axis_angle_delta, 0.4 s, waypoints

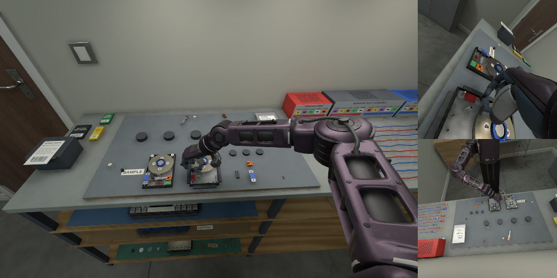R 508 35 879, -2 2 -100, 26 97 2, 1, tips 15 29 91, 16 47 92, 5 37 53, -8 35 47, -18 35 43. Base. Camera 135 -6 1369, 73 -4 -68, -5 -100 0

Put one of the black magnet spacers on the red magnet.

position: 0.0 0.0 -0.6; gripper: 0.0; thumb: 0.2 0.5 -0.2; index: 0.1 -0.6 -0.3; middle: 0.0 0.0 0.0; ring: 0.0 0.1 -0.1; little: 0.0 0.0 0.0
base: 0.0 0.0 0.0
